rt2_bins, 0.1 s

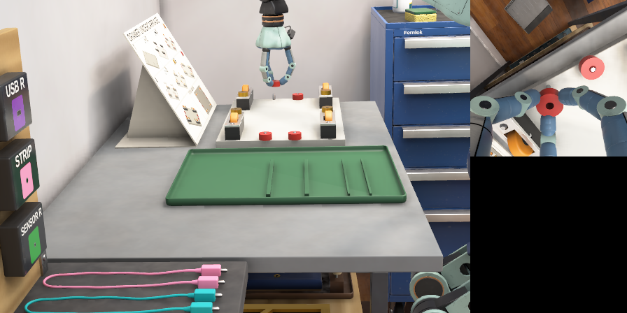R 532 -352 832, 0 0 -100, -58 82 -1, 23, tips 0 -19 146, 18 10 146, -16 9 146. Base. Camera 217 1754 1238, 19 -94 -28, -98 -19 -4

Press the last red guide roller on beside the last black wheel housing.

0 128 128 127 128 128 128 240 128 128 128 128 128 128 128 128 128 128 128 128
